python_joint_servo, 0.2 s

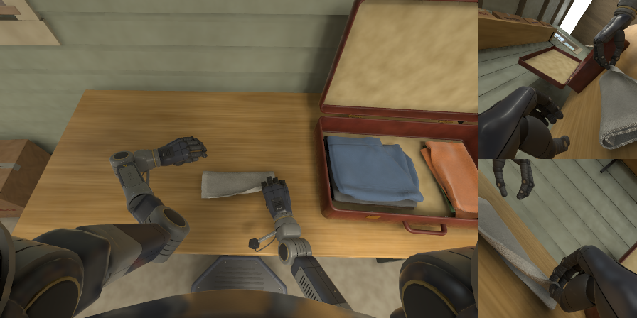R joints -8 -26 -11 83 20 22 -34, 395 -94 845, 66 0 -75, 71 31 63, 0, tips 16 43 122, 22 58 126, 4 57 125, -12 52 122, -28 54 109. L joints -11 25 62 54 -130 101 51, 493 147 886, 39 -57 -72, -10 75 -65, 27, tips 15 -26 125, 21 -68 125, 4 -68 125, -13 -68 122, -28 -71 110. Torso joints 716. Base. Head 1 60. Camera 99 1 1560, 50 1 -87, 2 -100 0
right.servo_j([-0.139, -0.457, -0.186, 1.454, 0.350, 0.377, -0.600])
right.gripper.move(0.000)
right.move_thumb(0.016, 0.043, 0.122)
right.move_index(0.022, 0.058, 0.126)
right.move_middle(0.004, 0.057, 0.125)
right.move_ring(-0.012, 0.052, 0.122)
right.move_little(-0.028, 0.054, 0.109)
left.servo_j([-0.191, 0.444, 1.079, 0.935, -2.273, 1.759, 0.890])
left.gripper.move(0.027)
left.move_thumb(0.015, -0.026, 0.125)
left.move_index(0.021, -0.068, 0.125)
left.move_middle(0.004, -0.068, 0.125)
left.move_ring(-0.013, -0.068, 0.122)
left.move_little(-0.028, -0.071, 0.110)
torso.move(0.716)
base.move(0.000, 0.000, 0.000)
head.move(0.018, 1.048)

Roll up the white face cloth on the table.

right.move_thumb(0.016, 0.050, 0.119)
right.move_index(0.021, 0.050, 0.122)
right.move_middle(0.004, 0.054, 0.124)
left.servo_j([-0.308, 0.368, 1.140, 1.043, -2.177, 1.721, 0.950])
left.move_middle(0.004, -0.067, 0.126)
left.move_little(-0.028, -0.070, 0.110)
head.move(0.020, 1.046)
